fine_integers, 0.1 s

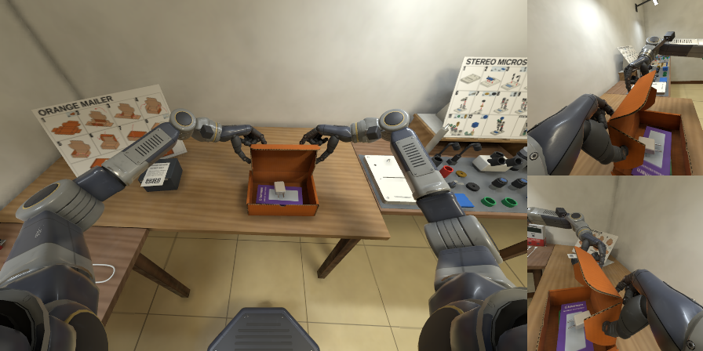R 585 -152 947, -13 55 -82, 63 69 36, 37, tips 12 10 125, 15 81 126, 6 43 74, -10 40 66, -21 39 59. L 587 22 945, -16 -55 -82, -62 70 -35, 37, tips 13 -10 124, 15 -81 125, 6 -43 74, -10 -41 66, -21 -39 60. Base. Head 0 48. Camera 114 -1 1360, 67 0 -75, 0 -100 0
58501,-15157,94660,-8740,-25867,-7163,3727,1224,975,12462,1532,8060,12561,628,4344,7395,-962,3984,6589,-2127,3939,5909,58662,2187,94492,8396,-25847,7044,3714,1285,-994,12405,1512,-8087,12495,602,-4328,7395,-967,-4061,6593,-2094,-3873,5980,0,0,0,-13,8381

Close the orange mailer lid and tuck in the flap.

56084,-14982,93864,-7449,-26447,-8774,3347,1624,1375,12462,1530,8044,12560,629,4345,7404,-967,3983,6595,-2047,3864,5869,56245,2150,93805,7074,-26386,8732,3396,1529,-1324,12447,1510,-8090,12492,579,-4332,7342,-969,-4061,6536,-2069,-3865,5982,-5,-3,-4,9,8390
